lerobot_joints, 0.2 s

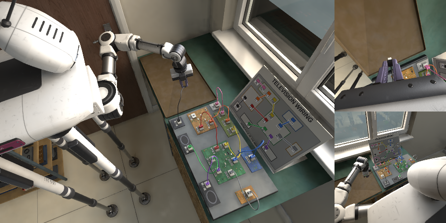R joints -79 101 85 124 -101 -81 58, 641 98 136, 9 -7 -99, 97 -21 10, 14. Torso joints 595. Base. Camera 377 -591 1006, 11 54 -83, 93 -36 -11
{"j1.pos": -79.4, "j2.pos": 100.7, "j3.pos": 85.4, "j4.pos": 123.5, "j5.pos": -100.6, "j6.pos": -81.4, "j7.pos": 58.0, "grip.pos": 13, "t1.pos": 594.9, "forward.pos": 0.0, "left.pos": 0.0, "turn_left.pos": 0.0}

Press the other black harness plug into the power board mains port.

{"j1.pos": -79.0, "j2.pos": 97.3, "j3.pos": 84.6, "j4.pos": 122.8, "j5.pos": -105.7, "j6.pos": -79.4, "j7.pos": 56.3, "grip.pos": 0, "t1.pos": 594.5, "forward.pos": 0.0, "left.pos": 0.0, "turn_left.pos": 0.0}
